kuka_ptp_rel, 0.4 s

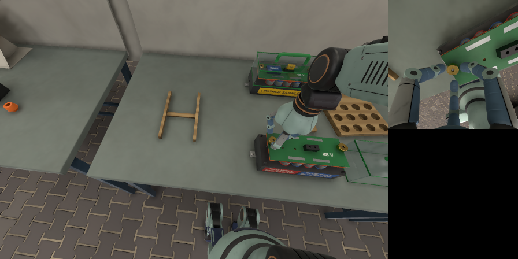R joints 3 -10 125 0 54 144, 304 -15 979, -1 0 -100, -84 -55 1, 36, tips 0 -26 146, 23 10 146, -22 15 146. Torso joints 184. Base. Camera 45 218 1417, 50 6 -86, 12 -99 0

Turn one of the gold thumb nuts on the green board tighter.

PTP_REL {A1 6.48, A2 -0.80, A3 -2.18, A4 1.21, A5 2.79, A6 -44.36}
GRIP(38.8)
SET_index({index_x -1.5, index_y -0.6, index_z -0.1})
SET_middle({middle_x 0.0, middle_y -1.1, middle_z -0.3})
